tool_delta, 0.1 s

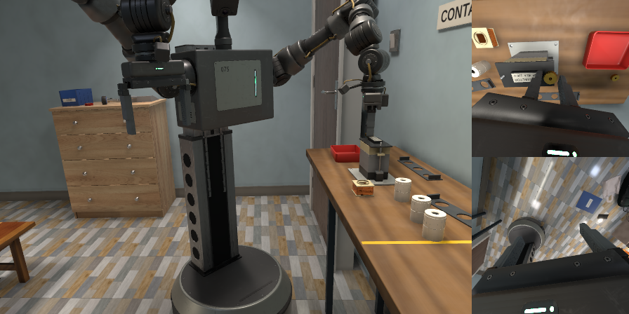R -158 96 630, 0 100 0, -78 0 -63, 110. L 408 205 969, 0 100 0, 33 0 94, 32. Base. Camera 1160, -1 27 96, 100 5 0

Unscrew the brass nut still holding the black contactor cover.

R500500500 L500500500500500500471
